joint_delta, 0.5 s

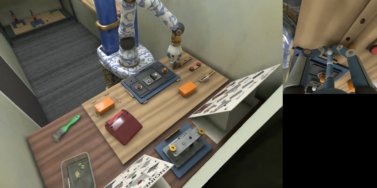R joints 28 12 70 130 -15 47 52, 317 189 805, 0 0 -100, 100 -1 0, 13, tips 0 -15 146, 12 7 147, -12 7 146. Torso joints 365. Base. Camera 878 -520 1574, -49 37 -79, 63 78 -2

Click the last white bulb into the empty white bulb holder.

R618266429471776624191487t500508496i489494494m510494495 B500500500
